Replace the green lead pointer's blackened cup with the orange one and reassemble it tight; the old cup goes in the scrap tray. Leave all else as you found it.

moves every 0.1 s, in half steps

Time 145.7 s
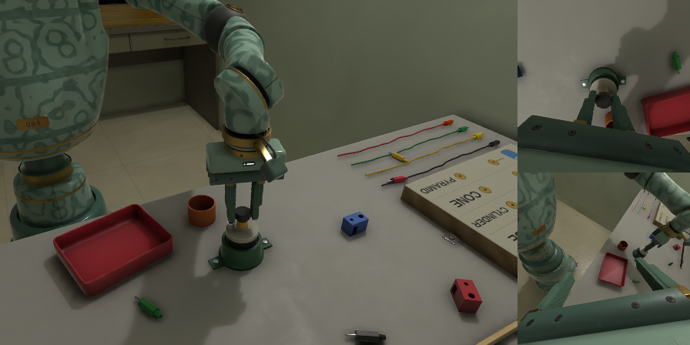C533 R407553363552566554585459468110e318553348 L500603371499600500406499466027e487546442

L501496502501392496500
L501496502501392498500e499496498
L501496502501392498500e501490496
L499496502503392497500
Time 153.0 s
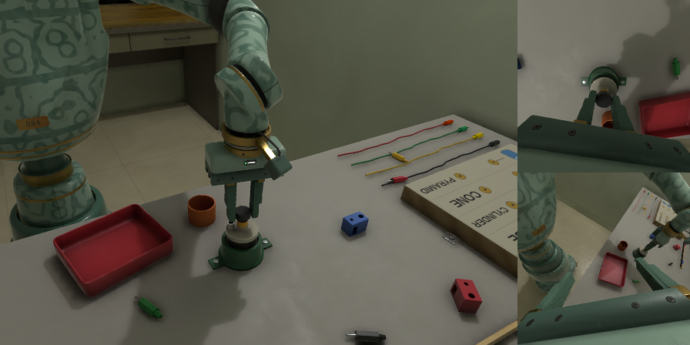C533 R407553363552566554585459468110e318553348 L499603371499600500409499458027e489537442

L500496500501394496500
L500496500501394496500
L500496500501396498500
L500496500501394498500
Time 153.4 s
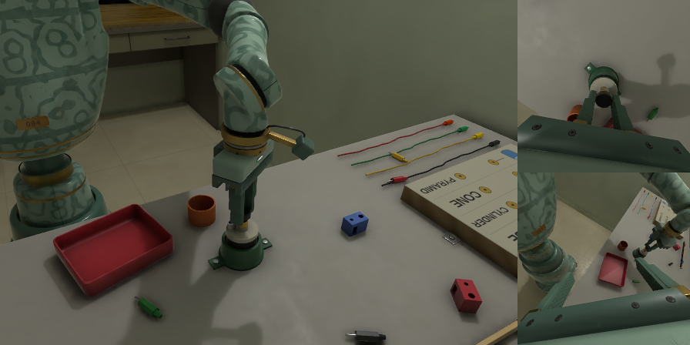C533 R407553363552566554585459468110e318553348 L499603371499600499458499409027e489540443

L500496500501394498500
L500496500501394498500
L501496502504394499500
L501496502502394499500
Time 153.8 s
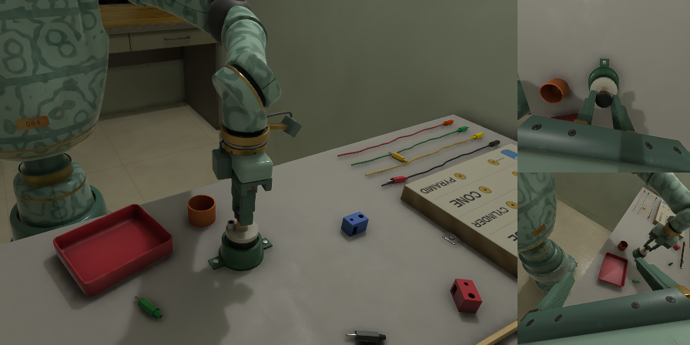C533 R407553363552566554585459468110e318553348 L499603371500600499536499407027e489542443

L501496502502394499500
L501496502502394499500
L501494502502396499500
L499494502501394502500
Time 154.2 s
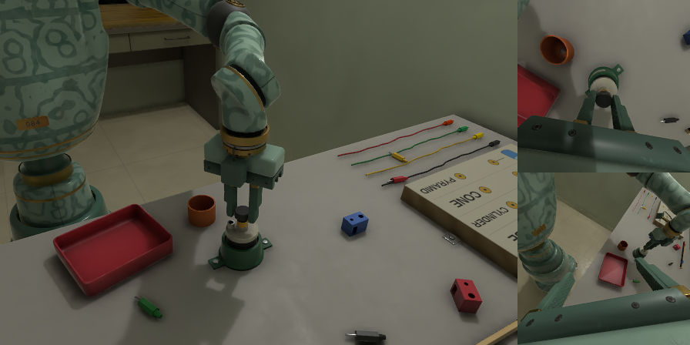C533 R407553363552566554585459468110e318553348 L499603371501600500596499471027e488545443

L498494501500394500500e493518498
L499494502500420500500
L499494502501462502500
hold
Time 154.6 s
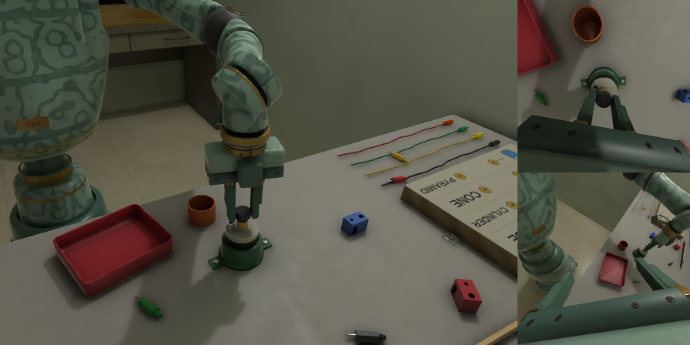C533 R407553363552566554585459468110e318553348 L500603371501600500596499527027e487548442

hold
L499494502500500500513
hold
hold
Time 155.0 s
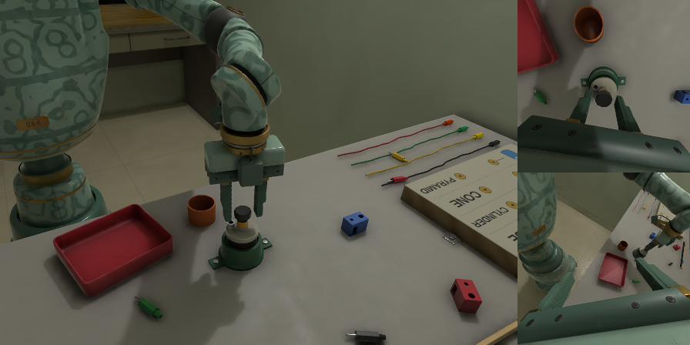C533 R407553363552566554585459468110e318553348 L500602371501600500596499529040e487547443

hold
L500502500501508502500
L498500501501546502500
L498500501500584500500
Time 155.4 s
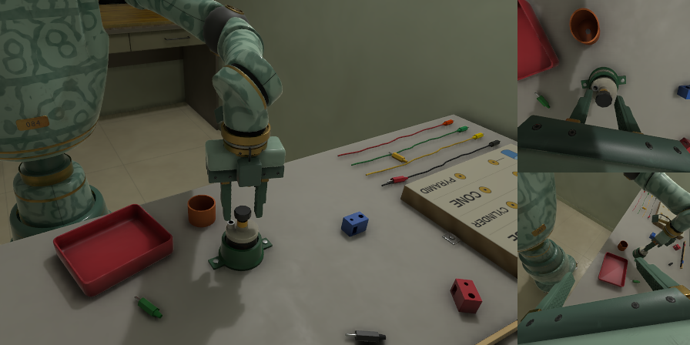C533 R407553363552566554585459468110e318553348 L500602371500600500598500522040e487547442

L501500502500602500500
L501498502500606500500
L500498500501606502500
L498498501501604502500
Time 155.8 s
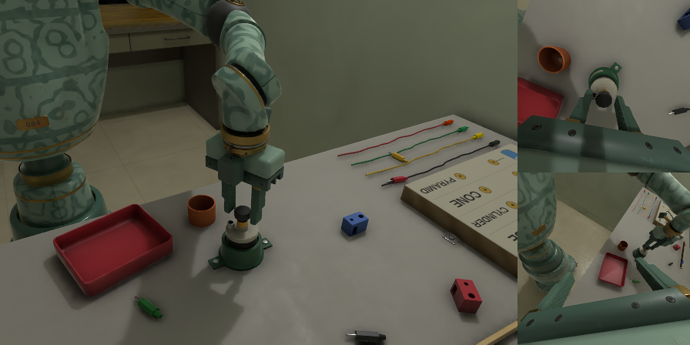C533 R407553363552566554585459468110e318553348 L500603371500600500585500447040e488543442

L498498501500604500500
L500500500500604500500
L500500500500606500500
L499500502501606502500
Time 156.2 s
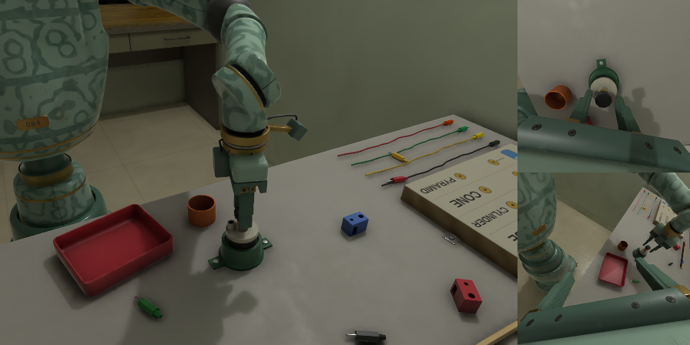C533 R407553363552566554585459468110e318553348 L499603371500600500511500401040e489540442

L501498502501604502500
L500498500500606500500
L500498500500606500500
L498498501501606502500
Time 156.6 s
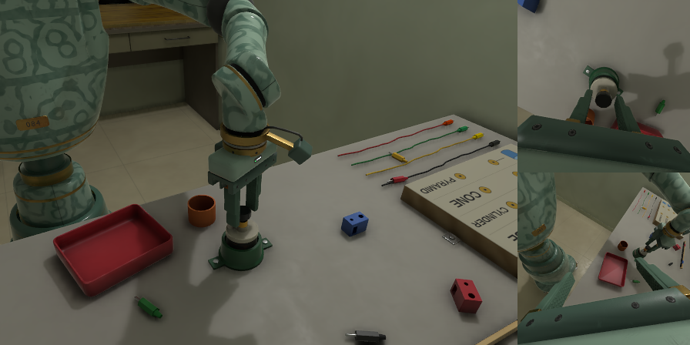C533 R407553363552566554585459468110e318553348 L499603371500600500435500424040e489538442

L500500500501604502500
L500498500500604500500
L498498501500606500500
L499500502501606502500
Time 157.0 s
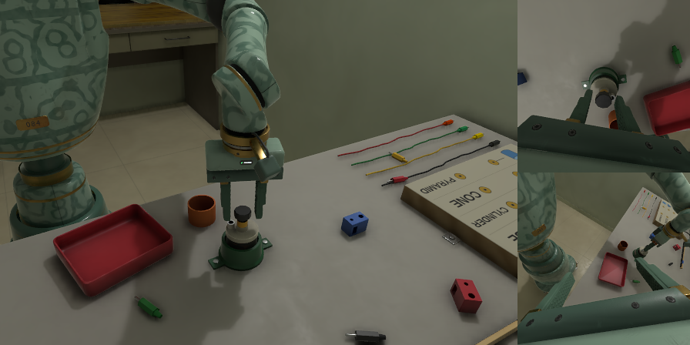C533 R407553363552566554585459468110e318553348 L499603371500600500401501484040e489535441

L501500502501604502500
L500498500500604500500
L500498500500606500500e500498500
L500498500501606502500
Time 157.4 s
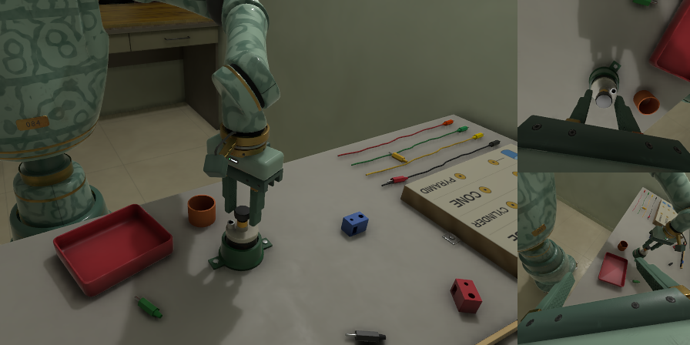C533 R407553363552566554585459468110e318553348 L499603371501600500426501568040e489534441

L501500502501606502500
L501500502500606500500
L498498501500606500500
L498498501501606502500
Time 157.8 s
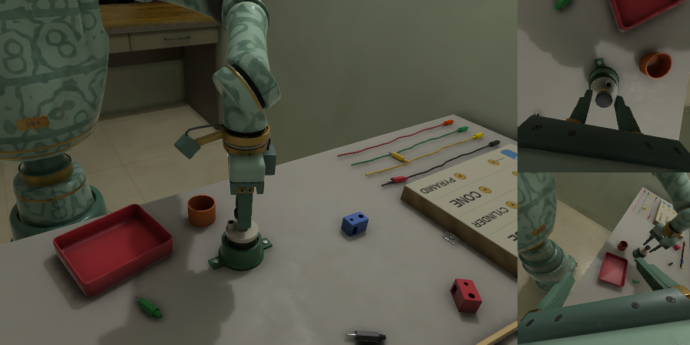C533 R407553363552566554585459468110e318553348 L500603371501600500498500600040e489532441

L498500501502604501500
L501500502502598499500
L501498502500560500500
hold
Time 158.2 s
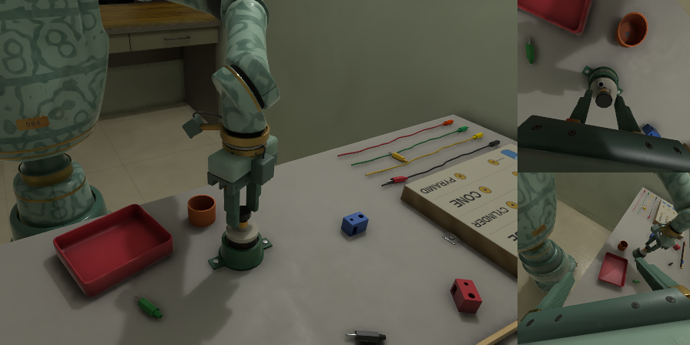C533 R407553363552566554585459468110e318553348 L499603371500600500560500580040e489531441

L500500500500502500500
L500500500500500500460
hold
hold
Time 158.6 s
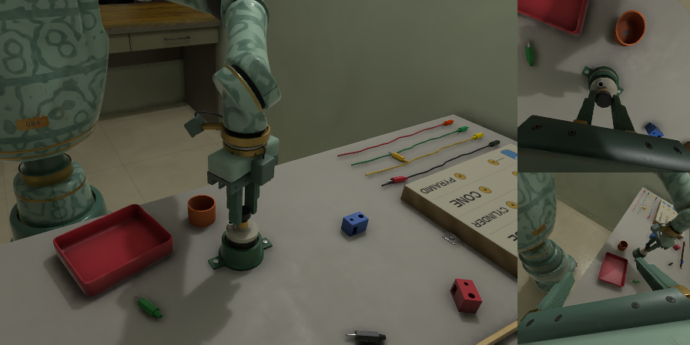C533 R407553363552566554585459468110e318553348 L500603371500600500561500579028e489531441

hold
L499498502500492500500
L499498502500452500500
L498498501500412500500
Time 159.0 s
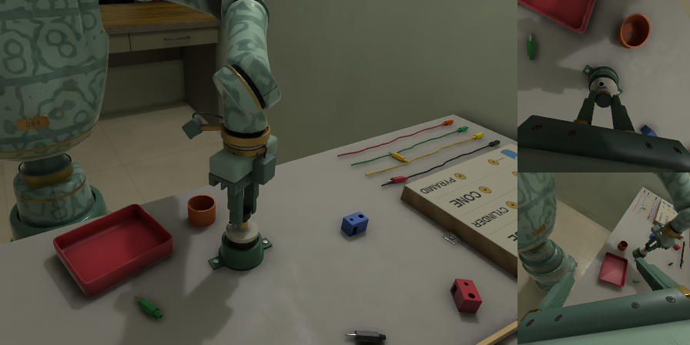C533 R407553363552566554585459468110e318553348 L500603371500600500555500584027e489531441

L498498501499396498500
L498498501499392498500
L498496501499390498500
L498496501499390498500
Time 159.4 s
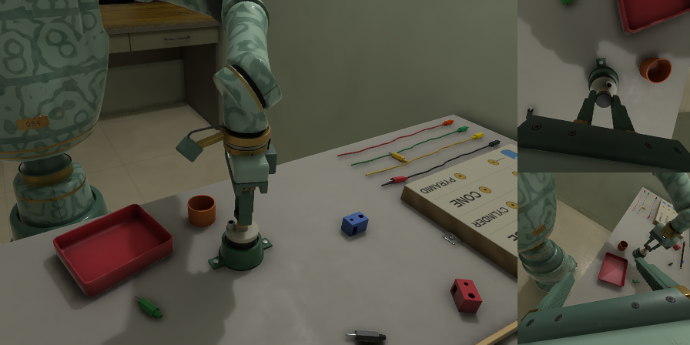C533 R407553363552566554585459468110e318553348 L500603371500600500468500595027e489532441

L498496501499392498500
L498496501499390498500e501514504
L498496499499390498500
L499496498499390498500
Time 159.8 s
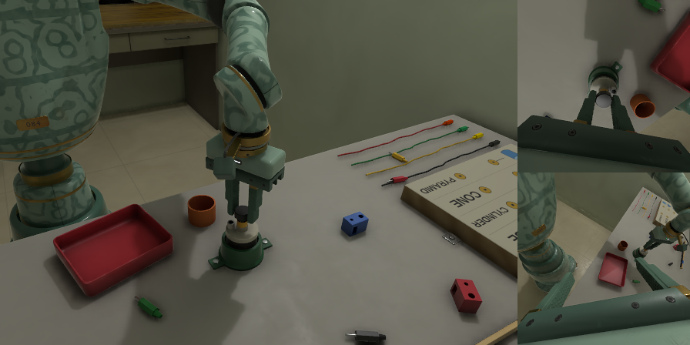C533 R407553363552566554585459468110e318553348 L500603371500600501413499549027e489535441

L499496498499392496500
L499496498499390496500
L499494498499390496500
L499494498499390496500
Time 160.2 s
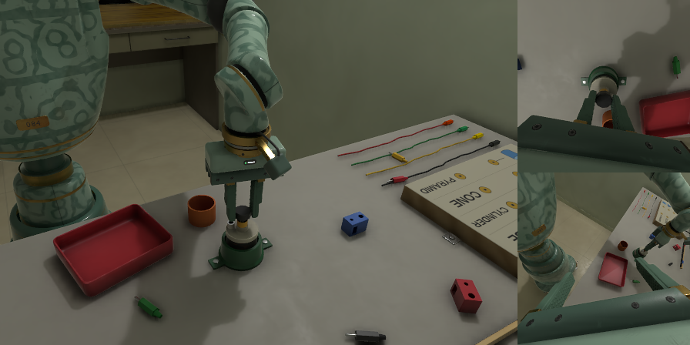C533 R407553363552566554585459468110e318553348 L499603371499600500409499459027e489537442

L499494498501390496500
L502494499501390496500
L502494499501390496500
L502494499501400496500
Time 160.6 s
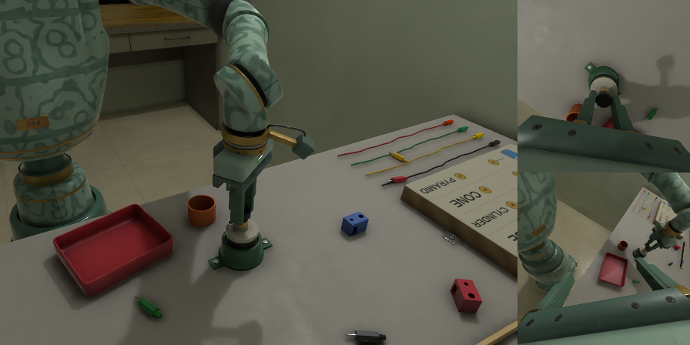C533 R407553363552566554585459468110e318553348 L499603371499600499470499405027e489539443

L502494499501438498500
hold
hold
L502494499501500498500
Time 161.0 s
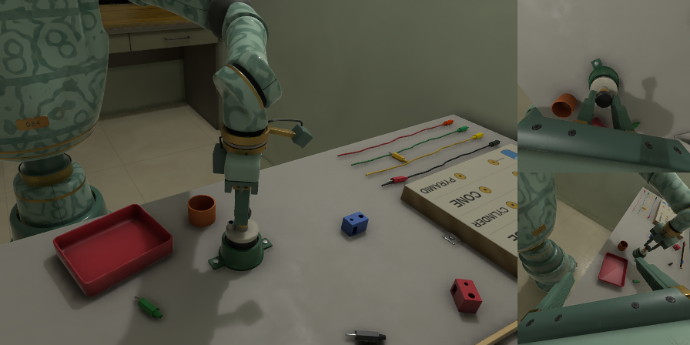C533 R407553363552566554585459468110e318553348 L499603371499600499497499400027e489540443

hold
hold
L502494499501460498500
L502494501502418499500
